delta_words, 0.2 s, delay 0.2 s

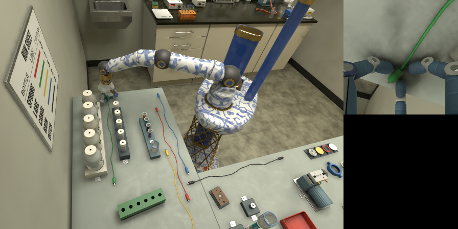R -299 902 887, -10 99 7, -95 -7 -31, 29, tips 0 -23 133, 19 11 132, -20 11 133. Base. Camera 1706, 10 74 66, 99 -13 0

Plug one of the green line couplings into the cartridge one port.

R left 2 down 2 away 1 close 13t500507500i494496501m506496500 B500500500
